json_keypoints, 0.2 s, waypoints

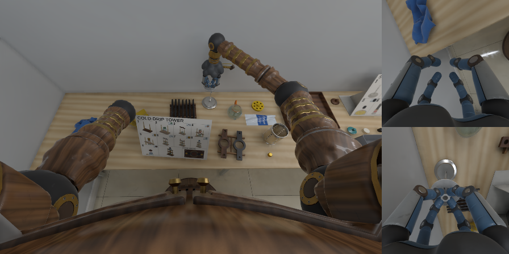R 786 -142 214, 1 -1 -100, -60 80 -1, 16, tips 0 -18 178, 18 0 178, 0 18 178, -18 0 178. L 205 611 212, 37 31 -87, 33 -93 -19, 38, tips 0 29 179, 29 0 179, 0 -29 179, -29 0 179. Base. Camera 101 0 950, 45 -1 -89, -2 -100 0
{"right": {"points": [785.4, -141.2, 334.2, 797.1, -156.5, 214.3, 775.5, -127.4, 214.0], "thumb": [0.0, -17.7, 177.8], "index": [17.9, -0.3, 177.9], "middle": [-0.1, 18.0, 177.8], "ring": [-18.1, -0.2, 177.8]}, "left": {"points": [160.8, 573.2, 317.2, 214.8, 583.8, 206.7, 195.9, 637.4, 217.8], "thumb": [0.0, 28.9, 179.0], "index": [28.8, 0.0, 178.8], "middle": [-0.1, -28.6, 178.8], "ring": [-28.8, 0.0, 178.8]}, "base": [0.0, 0.0, 0.000]}

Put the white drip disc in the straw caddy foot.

{"right": {"points": [783.4, -155.8, 322.3, 790.4, -165.6, 202.4, 777.6, -148.4, 202.2], "thumb": [0.0, -2.8, 168.9], "index": [-0.2, -0.4, 166.9], "middle": [-0.2, -1.9, 166.2], "ring": [-1.1, -0.2, 167.9]}, "left": {"points": [160.7, 572.3, 317.9, 214.6, 582.9, 207.4, 195.7, 636.5, 218.5], "thumb": [0.0, 28.6, 179.3], "index": [28.8, 0.0, 179.2], "middle": [-0.1, -28.6, 179.2], "ring": [-28.7, 0.0, 179.3]}, "base": [-0.1, 0.0, 0.000]}
